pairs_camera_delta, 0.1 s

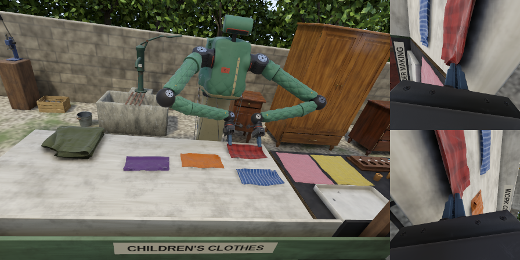R 245 97 1391, -2 94 -33, 15 -33 -93, 2. L 462 112 1421, -1 94 -33, -15 33 93, 2. Base. Camera 1565, 12 -87 -48

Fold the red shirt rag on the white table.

R: position x=-2 y=+0 z=+18 rotation rx=-0.6 ry=-0.2 rz=+0.1 grip=-2 | L: position x=-3 y=+0 z=+17 rotation rx=-0.7 ry=-0.2 rz=+0.1 grip=-2 | base forward=+0 left=+0 turn_left=+0.0
